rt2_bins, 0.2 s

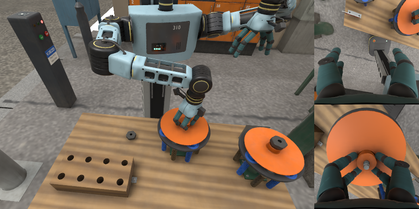R 454 9 936, -7 -3 -100, -50 87 1, 38, tips 20 -27 130, 19 27 131, -19 18 128, -19 -19 128. L 329 273 1162, 0 0 -100, 0 -100 0, 112, tips 19 66 131, 19 -66 131, -19 -66 131, -19 66 131. Base. Camera 845 -198 1441, -70 15 -69, 19 98 2

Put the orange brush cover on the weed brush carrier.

0 128 128 128 128 128 128 159 128 129 128 128 128 128 128 131 129 128 126 128 128 128 128 128 128 128 0 128 128 128 128 128 128 128 128 128 128 128 128 128 128 128
